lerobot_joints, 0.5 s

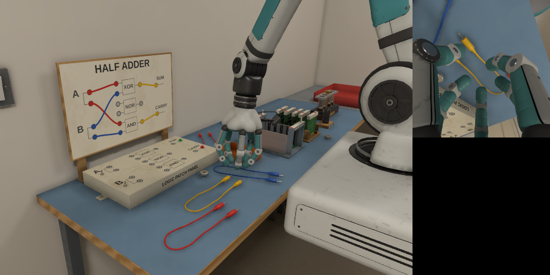R joints 17 15 133 14 34 -118, 420 -74 87, 1 14 -99, 2 99 14, 54, tips 0 -47 147, 23 -7 147, 17 23 147, -17 24 147, -23 -7 147. Torso joints 714. Base. Camera 24 591 440, 56 -75 -35, -80 -61 1
{"j1.pos": 17.1, "j2.pos": 15.2, "j3.pos": 133.5, "j4.pos": 14.4, "j5.pos": 34.2, "j6.pos": -118.1, "grip.pos": 34, "thumb_x.pos": 0.0, "thumb_y.pos": -46.9, "thumb_z.pos": 146.9, "index_x.pos": 22.6, "index_y.pos": -7.2, "index_z.pos": 147.0, "middle_x.pos": 17.2, "middle_y.pos": 23.4, "middle_z.pos": 146.6, "ring_x.pos": -17.0, "ring_y.pos": 23.8, "ring_z.pos": 146.7, "little_x.pos": -22.6, "little_y.pos": -7.2, "little_z.pos": 147.0, "t1.pos": 713.6, "forward.pos": 0.0, "left.pos": 0.0, "turn_left.pos": 0.0}

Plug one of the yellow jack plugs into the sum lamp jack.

{"j1.pos": 17.3, "j2.pos": 18.0, "j3.pos": 133.1, "j4.pos": 15.4, "j5.pos": 31.9, "j6.pos": -119.1, "grip.pos": 34, "thumb_x.pos": 0.0, "thumb_y.pos": -47.2, "thumb_z.pos": 146.9, "index_x.pos": 21.1, "index_y.pos": -6.5, "index_z.pos": 146.7, "middle_x.pos": 17.2, "middle_y.pos": 23.3, "middle_z.pos": 146.6, "ring_x.pos": -16.7, "ring_y.pos": 23.5, "ring_z.pos": 146.7, "little_x.pos": -21.1, "little_y.pos": -6.5, "little_z.pos": 146.7, "t1.pos": 713.5, "forward.pos": 0.0, "left.pos": -0.1, "turn_left.pos": 0.0}
